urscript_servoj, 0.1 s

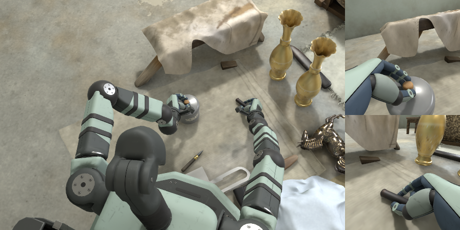R joints 69 2 31 32 -10 9 14, 687 -55 11, 27 66 -70, 93 -38 0, 6, tips 13 27 103, 13 53 104, 5 38 54, -9 36 48. L joints 93 24 45 100 38 62 40, 578 157 110, 56 -36 -75, -64 -76 -11, 14, tips 13 -23 105, 20 -49 105, 5 -50 105, -8 -36 48. Torso joints 21. Camera -77 -193 1353, 41 27 -87, 35 -93 -12
servoj([1.1966, 0.0421, 0.5488, 0.5559, -0.1680, 0.1573, 0.2482]) # right
rq_move(237) # right
set_thumb([0.013, 0.027, 0.103]) # right
set_index([0.013, 0.053, 0.104]) # right
set_middle([0.005, 0.038, 0.054]) # right
set_ring([-0.009, 0.036, 0.048]) # right
servoj([1.6251, 0.4150, 0.7914, 1.7443, 0.6657, 1.0808, 0.7061]) # left
rq_move(211) # left
set_thumb([0.013, -0.023, 0.105]) # left
set_index([0.020, -0.049, 0.105]) # left
set_middle([0.005, -0.050, 0.105]) # left
set_ring([-0.008, -0.036, 0.048]) # left
set_torso([0.021])

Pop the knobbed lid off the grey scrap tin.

servoj([1.3271, 0.0857, 0.5416, 0.7723, -0.1355, 0.2393, 0.2345]) # right
rq_move(255) # right
set_thumb([0.013, 0.030, 0.103]) # right
set_index([0.013, 0.050, 0.104]) # right
set_ring([-0.008, 0.035, 0.049]) # right
servoj([1.6325, 0.4250, 0.8120, 1.7592, 0.6989, 1.0801, 0.7134]) # left
rq_move(255) # left
set_thumb([0.013, -0.031, 0.103]) # left
set_index([0.019, -0.045, 0.104]) # left
set_middle([0.005, -0.046, 0.104]) # left
